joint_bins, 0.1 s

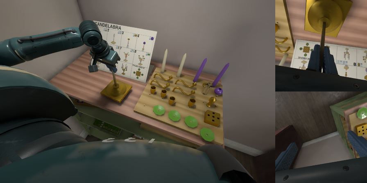R joints 122 70 -108 112 -76 98 -139, 396 -334 296, 0 0 -100, 0 100 0, 110. L joints 40 80 -41 120 71 -77 39, 431 374 175, 34 1 -94, -3 100 -1, 8. Torso joints 485. Base. Head 31 50. Camera 98 41 549, 56 33 -76, 51 -86 0

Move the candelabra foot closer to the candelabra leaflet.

128 128 128 128 128 129 128 255 130 128 126 128 129 128 128 1 127 128 128 128 128 128
